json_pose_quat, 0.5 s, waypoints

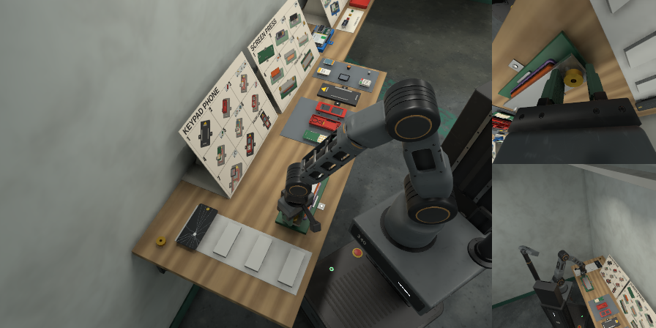R 317 -211 52, 0 0 -100, 99 12 0, 38. Base. Camera 701 209 1035, -29 -54 -79, -86 50 -2
{"arm": {"position": [0.317, -0.211, 0.052], "rotation": [0.001, 0.662, 0.749, 0.000], "gripper": 0.038}, "base": [0.000, 0.000, 0.000]}

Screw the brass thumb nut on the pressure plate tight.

{"arm": {"position": [0.316, -0.211, 0.053], "rotation": [-0.001, 0.149, 0.989, -0.003]}, "base": [0.000, 0.000, -0.001]}
